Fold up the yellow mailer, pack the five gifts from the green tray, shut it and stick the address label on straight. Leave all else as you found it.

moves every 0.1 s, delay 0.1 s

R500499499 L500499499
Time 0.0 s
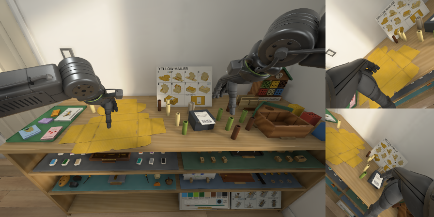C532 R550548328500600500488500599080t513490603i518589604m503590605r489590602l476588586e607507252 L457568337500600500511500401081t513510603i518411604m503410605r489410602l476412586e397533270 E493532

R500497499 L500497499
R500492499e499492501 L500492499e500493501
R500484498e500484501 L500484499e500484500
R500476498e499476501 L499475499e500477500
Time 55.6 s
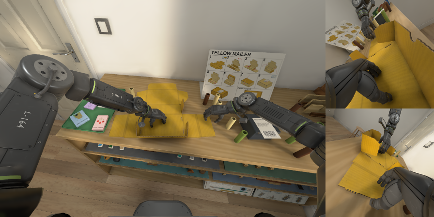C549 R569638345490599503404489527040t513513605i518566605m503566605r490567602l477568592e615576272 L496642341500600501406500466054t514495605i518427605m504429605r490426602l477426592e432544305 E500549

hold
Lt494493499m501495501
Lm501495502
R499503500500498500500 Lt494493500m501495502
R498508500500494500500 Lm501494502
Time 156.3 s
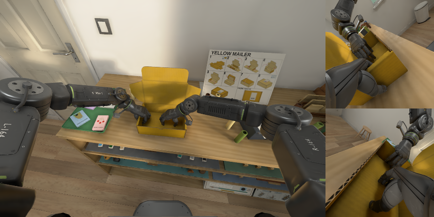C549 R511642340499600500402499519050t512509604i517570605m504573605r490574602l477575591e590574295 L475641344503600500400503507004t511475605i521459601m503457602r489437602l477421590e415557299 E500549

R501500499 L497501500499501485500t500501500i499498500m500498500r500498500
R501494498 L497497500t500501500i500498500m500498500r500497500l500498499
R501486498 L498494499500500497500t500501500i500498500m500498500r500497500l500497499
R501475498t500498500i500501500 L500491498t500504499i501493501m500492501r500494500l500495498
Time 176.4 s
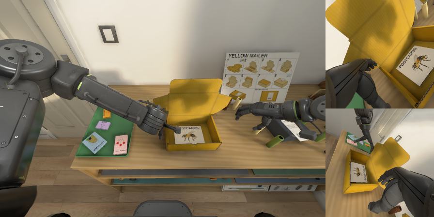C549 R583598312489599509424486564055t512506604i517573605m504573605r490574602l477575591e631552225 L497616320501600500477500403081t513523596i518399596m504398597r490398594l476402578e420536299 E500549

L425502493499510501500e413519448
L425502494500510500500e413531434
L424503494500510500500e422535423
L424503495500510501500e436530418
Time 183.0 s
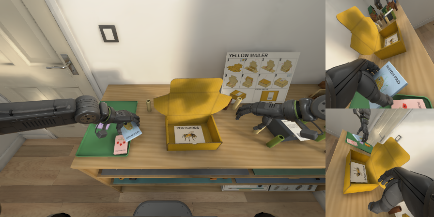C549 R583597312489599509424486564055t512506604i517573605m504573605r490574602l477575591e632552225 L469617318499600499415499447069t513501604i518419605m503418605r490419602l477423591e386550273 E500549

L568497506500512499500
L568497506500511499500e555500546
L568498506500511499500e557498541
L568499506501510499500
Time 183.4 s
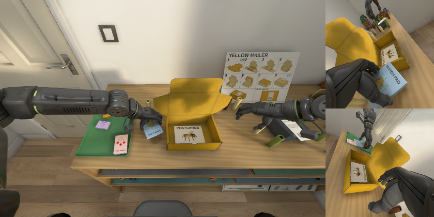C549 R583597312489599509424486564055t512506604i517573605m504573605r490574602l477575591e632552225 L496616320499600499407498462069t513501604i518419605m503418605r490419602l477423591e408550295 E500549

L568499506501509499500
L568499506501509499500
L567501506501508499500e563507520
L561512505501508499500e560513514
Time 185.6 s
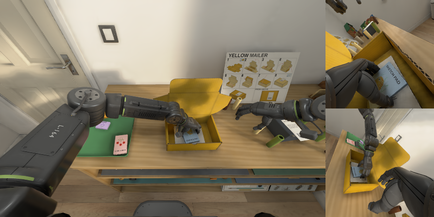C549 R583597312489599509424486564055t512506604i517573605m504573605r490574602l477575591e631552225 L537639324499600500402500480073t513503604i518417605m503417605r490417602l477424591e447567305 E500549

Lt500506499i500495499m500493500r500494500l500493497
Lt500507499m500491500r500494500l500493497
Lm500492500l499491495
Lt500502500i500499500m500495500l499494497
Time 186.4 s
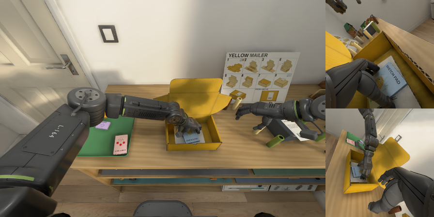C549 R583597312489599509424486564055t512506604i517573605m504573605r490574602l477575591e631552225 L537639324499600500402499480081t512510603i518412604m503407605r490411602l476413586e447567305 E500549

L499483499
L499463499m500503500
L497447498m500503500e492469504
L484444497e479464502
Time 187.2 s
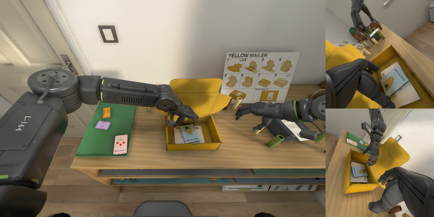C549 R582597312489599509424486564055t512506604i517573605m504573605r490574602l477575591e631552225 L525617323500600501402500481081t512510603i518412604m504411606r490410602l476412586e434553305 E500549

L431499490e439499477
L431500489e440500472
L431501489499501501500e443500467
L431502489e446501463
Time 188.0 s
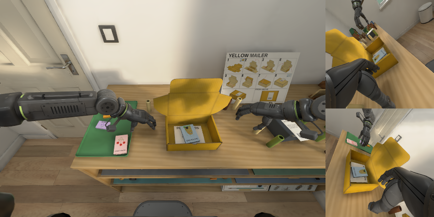C549 R583597312489599509424486564055t512506604i517573605m504573605r490574602l477575591e632552225 L475617316500600501401500484081t512510603i518412604m504411606r490410602l476412586e390553278 E500549

L433509490
L443523492499501501500
L454535494499501501500
L472531496
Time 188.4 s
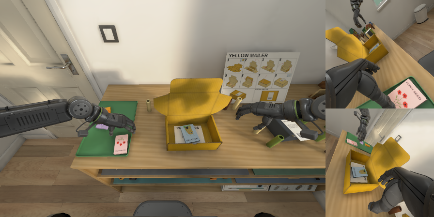C549 R583597312489599509424486564055t512506604i517573605m504573605r490574602l477575591e632552226 L457622314500600501401500486081t512510603i518412604m504411606r490411602l476412586e382554266 E500549

hold
hold
hold
hold
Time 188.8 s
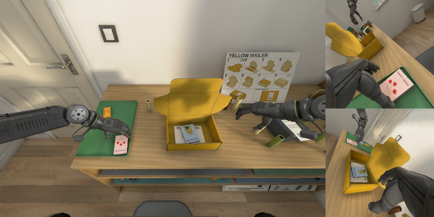C549 R583597312489599509424486564055t512506604i517573605m504573605r490574602l477575591e632552225 L451628313500600500401500486081t512510603i518412604m504411606r490410602l476412586e380557263 E500549

L499508495t500499501i500501501m500502500r500503500l500502501
L499517492t500497501i500506501m500505500r500505500l500503502
L499524493500501500500i500504501r500505500
L499524496t500495501i500503500m500504500r500505500l500504502
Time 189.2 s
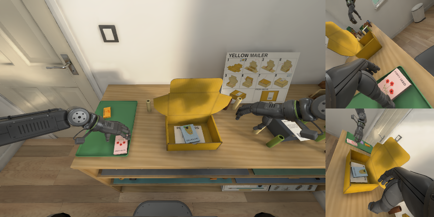C549 R583597312489599509424486564055t512506604i517573605m504573605r490574602l477575591e632552225 L451633312500600500401500487078t513508604i517418606m504415606r490415602l476415587e380559263 E500549

L500521498i500499499m500504500r500504500
L500516499t500495500i500498499m500504500
L500510499
L499506499
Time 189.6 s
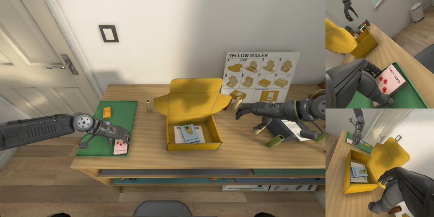C549 R583597312489599509424486564055t512506604i517573605m504573605r490574602l477575591e632552225 L451639312500600500401500487070t513502605i517421607m504419606r490419602l476418589e381561264 E500549

L497503499
L495503498t500496501i500495499m500501500
L494504498t500486501i500499500m500504500
L494505498t501476500i500506501m500507500
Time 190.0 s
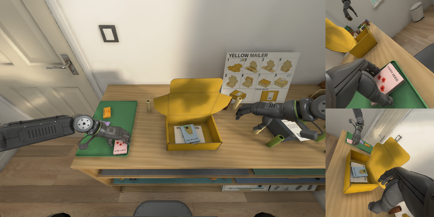C549 R583597312489599509424486564055t512506604i517573605m504573605r490574602l477575591e632552225 L450640312500600500401500487065t513497605i517418606m504420606r490419602l476418589e381562264 E500549

L495505498t501473498i500512502m500508500
Lt500512499i501502499m499498500
Lt499518498i501501499
Lt499520497i501502498
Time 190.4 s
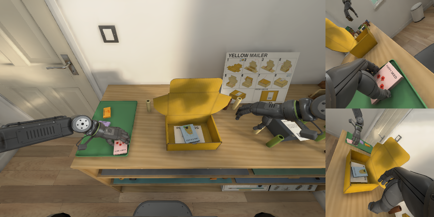C549 R583597312489599509424486564055t512506604i517573605m504573605r490574602l477575591e631552226 L449641312501600500401501487066t513496606i517415605m503420606r490419602l476418589e381562263 E500549

Lt499508499i501506499
Lt499500500l500498499
Lt500491501i500512502m500506500r500506500l500502501
Lt500487501i500514503m500511500r500511500
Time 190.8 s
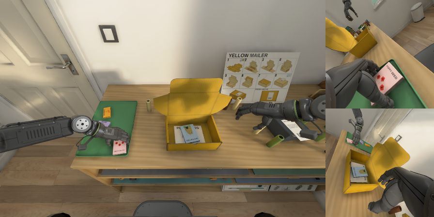C549 R583597312489599509424486564055t512506604i517573605m504573605r490574602l477575591e632552226 L449641311501600500401501487072t512502605i518414603m503421606r490420602l476417589e381562263 E500549

Lt500489500i500514503r500506500
Lt500497499i500513502m500505499r500505500l501506502
L498504499t500503500i500511502m501499500r500503500l501508502
Lt500503500
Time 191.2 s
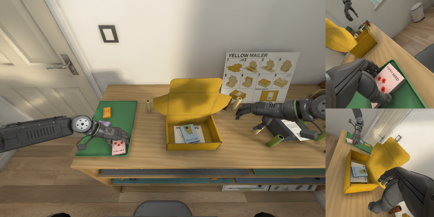C549 R583597312489599509424486564055t512506604i517573605m504573605r490574602l477575591e631552226 L449641312501600500401501487063t513497604i517416604m503427605r490428602l477424591e381562263 E500549

hold
Li500507502
Lt500495500i500508501m500502499
Lt500489500i500511501m500503499
L498504499t501485500i500513501m500504499
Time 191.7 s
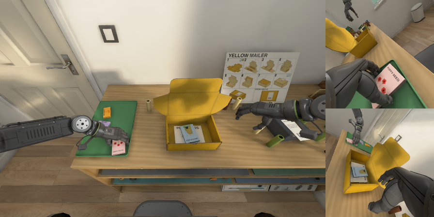C549 R583597312489599509424486564055t512506604i517573605m504573605r490574602l477575591e632552226 L449641312501600500401501487063t513498605i517416604m504427605r490429602l477428592e381562263 E500549

Li500513502r500502500
Lt500488500i500512502m500507500l500502500
Lt499488499i500507500m500509499r500504500l500503500
Li500507500
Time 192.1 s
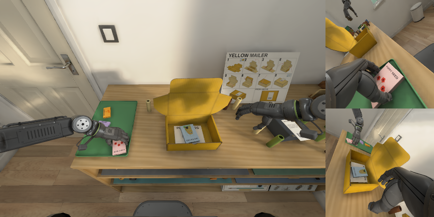C549 R583597312489599509424486564055t512506604i517573605m504573605r490574602l477575591e632552226 L449641311500600500401500487056t514494605i517425606m504427605r490428602l477429592e381562263 E500549

Lt499487499
Li500505500m500507500
hold
L499498499
L499494499e499494500
L499485499
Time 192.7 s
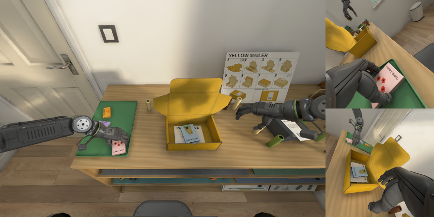C549 R583597312489599509424486564055t512506604i517573605m504573605r490574602l477575591e632552226 L449641311500600500401500487056t513495604i517426605m503428605r490429602l477431592e381561263 E500549

L500474499
L502462496
L504450493500499500500
L517451496
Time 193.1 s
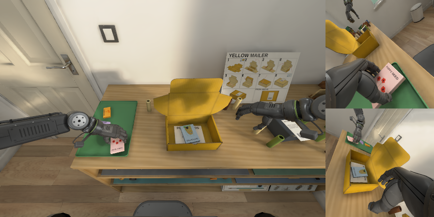C549 R583597312489599509424486564055t512506604i517573605m504573605r490574602l477575591e632552225 L449633311500600500401500487056t513495604i517426605m503428605r489429602l477431592e380558261 E500549

L534461502500498500500t498486499
L550476509e518491538
L559487514499498500500e527491550
L562492515e533494552
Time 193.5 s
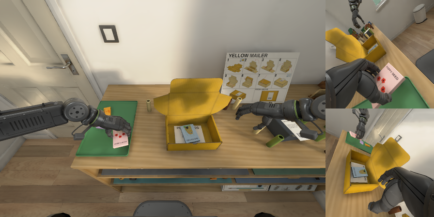C549 R583597312489599509424486564055t512506604i517573605m504573605r490574602l477575591e632552226 L459619312499600500401499485056t513495604i517426605m503428605r489429602l477431592e381555265 E500549

L562495515500498499500e538495551
L562494514
L562495514501498499500
L563496512
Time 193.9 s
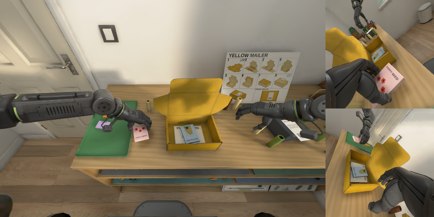C549 R583597312489599509424486564055t512506604i517573605m504573605r490574602l477575591e632552225 L483616318499600500401499483056t512495604i517426605m503428605r489429602l477431592e398552287 E500549

L563497510e552498538
L564498508501499499500e554499534
L564499507e556501530
L564500505e557502525
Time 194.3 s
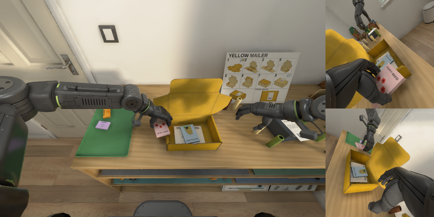C549 R583597312489599509424486564055t512506604i517573605m504573605r490574602l477575591e632552225 L503616321499600500402499482056t512495604i517426605m503428605r489429602l477431592e412551297 E500549

L563500505501499499500
L560506505
L556515505
L542531503
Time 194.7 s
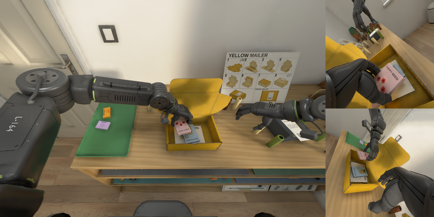C549 R583597312489599509424486564055t512506604i517573605m504573605r490574602l477575591e631552225 L526616323499600500402499481056t512495604i517426605m503428605r489429602l477431592e433552305 E500549

L524547501e531530501
L508549500501499499500e516529498
L500539500e510521498
L498525499
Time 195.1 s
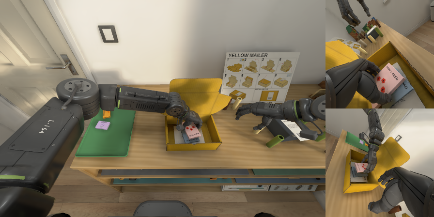C549 R582597312489599509424486564055t512506604i517573605m504573605r490574602l477575591e631552225 L537631324499600500402499480056t512495604i517426605m503428605r489429602l477431592e445563306 E500549

L498515499
L499508499
hold
hold
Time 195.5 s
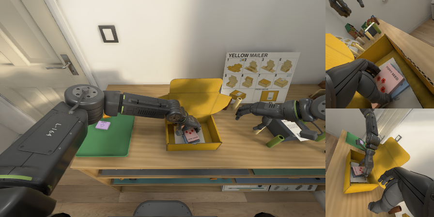C549 R583597312489599509424486564055t512506604i517573605m504573605r490574602l477575591e631552225 L537637324500600500402500480056t512495604i517426605m503428605r489429602l477431592e446565305 E500549

Li500504500
Lt500493500i500502500m500503500r500501500
Lt500501500i500499500m500500501r500499500
Lm500499500l500499500
Lt500501500i500498500m500498500r500498500l500498500
Lt500502500i500498500m500498499r500497500l500497500
Lt500503500i500496500m500496500r500496500
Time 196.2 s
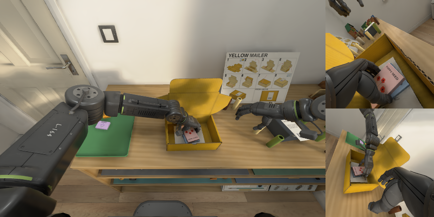C549 R583597312489599509424486564055t512506604i517573605m504573605r490574602l477575591e631552225 L537637325500600500402500480059t513497604i517424605m503426606r489427602l477429592e446566305 E500549

Lt500506500i500494500m500491500r500491500l500492498
Ll500492498
Lt500503500
Lm500499500l500497499
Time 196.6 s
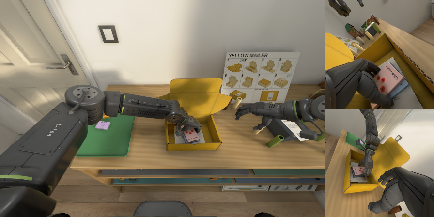C549 R583597312489599509424486564055t512506604i517573605m504573605r490574602l477575591e631552225 L537637325500600500402500480073t512503604i517418605m503417605r489418602l477420590e446566305 E500549

L499495498l500498499
L499488498m500501500
L499471499
L498451499
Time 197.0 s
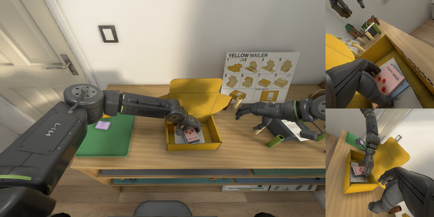C549 R583597312489599509424486564055t512506604i517573605m504573605r490574602l477575591e631552225 L537633324500600500402500480072t512503604i517418605m503418605r489418602l477418589e445563306 E500549

L484445497500496500500
L464454494500490500500e463466498
L445472491499483500500
L434487490499480500500
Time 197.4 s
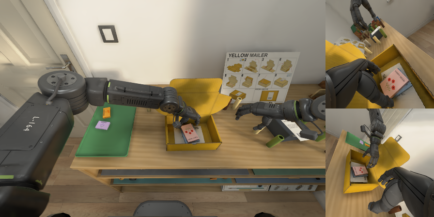C549 R582597312489599509424486564055t512506604i517573605m504573605r490574602l477575591e631552225 L530618324500600501404500473072t512503604i517418605m503418605r489418602l477418589e438554306 E500549

L429495489499479500500
L428499489499478500500
L428500491499478500500e438501468
L427500493500478501500e441499463
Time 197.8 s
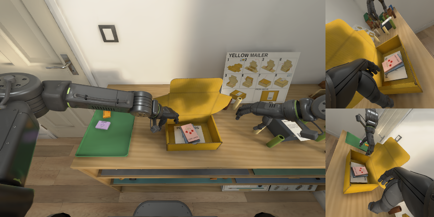C549 R583597312489599509424486564055t512506604i517573605m504573605r490574602l477575591e632552225 L506616320500600500414501449072t512503604i517418605m503418605r489418602l477418589e416552299 E500549

L427500496500479501500
L427501498499479501500
L427501502499479501500
L427502506499479501500
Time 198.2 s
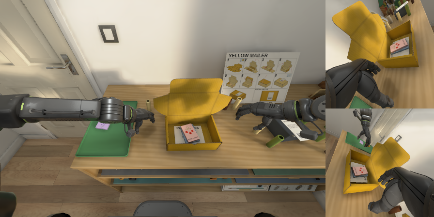C549 R583597312489599509424486564055t512506604i517573605m504573605r490574602l477575591e632552225 L477616320500600500432500426072t512503604i517418605m503418605r489418602l477418589e391553280 E500549

L429502513500478501500
L431503520500478500500e475498461
L432503525500479500500
L433504528500479500500
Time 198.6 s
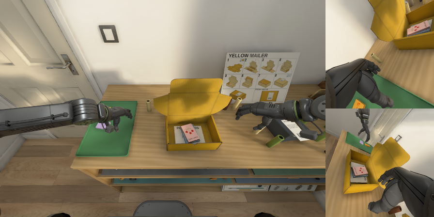C549 R583597312489599509424486564055t512506604i517573605m504573605r490574602l477575591e632552225 L453617327501600500454501411072t512503604i517418605m503418605r489418602l477418589e381553265 E500549

L433504528500479501500
L434504528500479501500
L439515524500482501500
L449531518500486501500
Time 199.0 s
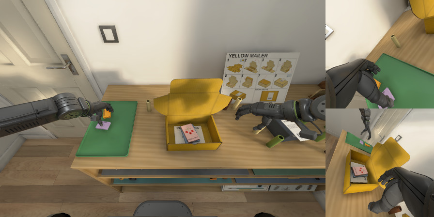C549 R583597312489599509424486564055t512506604i517573605m504573605r490574602l477575591e632552225 L433618336500600500475500403072t512503604i517418605m503418605r489418602l477418589e379553259 E500549

L465534510500491501500
L482523504
hold
hold
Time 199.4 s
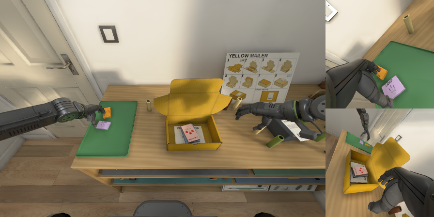C549 R583597312489599509424486564055t512506604i517573605m504573605r490574602l477575591e632552225 L421628340500600499485499401072t512503604i517418605m503418605r489418602l477418589e379556258 E500549

hold
L499502498t500498500i500501500l500497499
L499512499t500494500i500505500m500505500r500505500l500502501
L498523500l500502501e503505507
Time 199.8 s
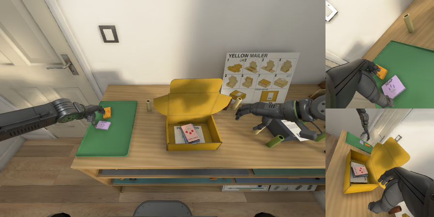C549 R583597312489599509424486564055t512506604i517573605m504573605r490574602l477575591e632552225 L421629340500600500485500401071t513502604i517419605m503418605r489418602l477416588e378556259 E500549

L499528500t500495500i500505500r500505500l500504502e504506509
L499526499t500495500r500503500l500504502e505507510
L500521499501500500500t501485500i500507501m500504500
L500516499t500500501i500501500m500502500
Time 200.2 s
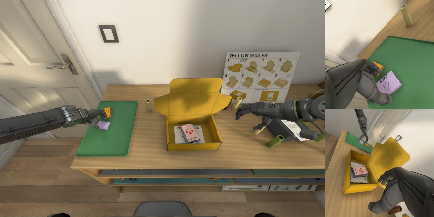C549 R583597312489599509424486564055t512506604i517573605m504573605r490574602l477575591e632552225 L421638340500600500485500401059t513495604i517425605m503423605r489424602l477422591e380558261 E500549

L500510499t500503500
L500506499
hold
hold
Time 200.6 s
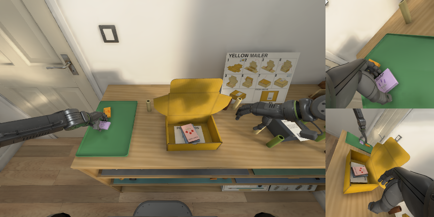C549 R583597312489599509424486564055t512506604i517573605m504573605r490574602l477575591e632552225 L421642340500600501485500401058t513496605i517425605m503425605r489424602l477423591e381560263 E500549

Lt500501500
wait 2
Lt500494500i500506500m500506500r500505500l500507501
Lt500488500i500511500m500511500r500511500l500513501
Li500512500m500512500r500512500l500511500
Lt500497500i500502500m500501500r500506500l500503499
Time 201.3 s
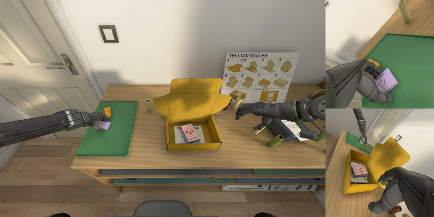C549 R583597312489599509424486564055t512506604i517573605m504573605r490574602l477575591e632552225 L421642340500600501485501401044t513489605i517433605m503432605r489431602l477433592e380560263 E500549

Lt500493499i500503499m500500499r500504500l500501500
Lt501487498i500505499m500500499r500501500
Lt501486498m500503499
Lt500486498i500508500m500504500r500502499l500502500
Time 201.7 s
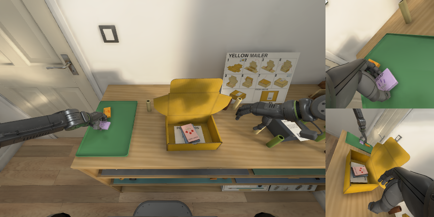C549 R583597312489599509424486564055t512506604i517573605m504573605r490574602l477575591e632552225 L421642340500600500485500401041t513487604i517434605m503433605r489434602l477435592e381560263 E500549

Li500509499m500505500l500502500
hold
Lm500504499
Li500508499
L499497499
L500493499
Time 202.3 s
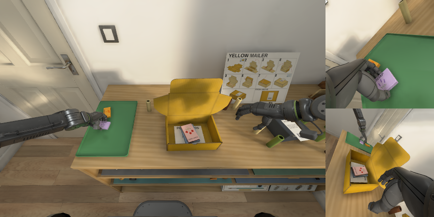C549 R583597312489599509424486564055t512506604i517573605m504573605r490574602l477575591e632552225 L421642340500600500485500401040t513487604i517435605m503434605r489435602l477437592e381560263 E500549

L500484499
L500475499
L501462496500504499500
L504450491500509500500
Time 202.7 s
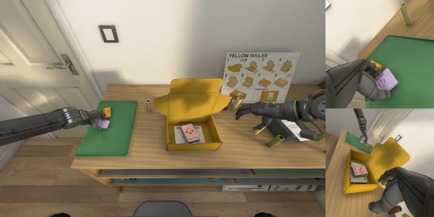C549 R583597312489599509424486564055t512506604i517573605m504573605r490574602l477575591e632552225 L421637340500600501485501401040t513488604i517435605m503434605r489435602l477437592e380558261 E500549

L515449485500515500500
L532459479500519500500
L547474475499521500500
L557486473499520500500e503494510
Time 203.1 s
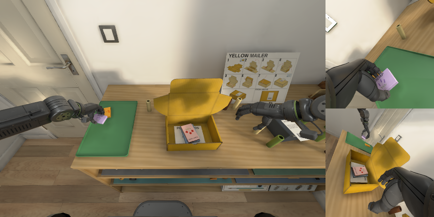C549 R583597312489599509424486564055t512506604i517573605m504573605r490574602l477575591e632552225 L425621336500600501470501405040t513487604i517435605m503434605r489435602l477437592e377554255 E500549

L561492472499520499500e506496518
L562494472500520499500t499486498r501501500e508496522
L562494474500520499500e512497527
L563494477500520500500e517497535
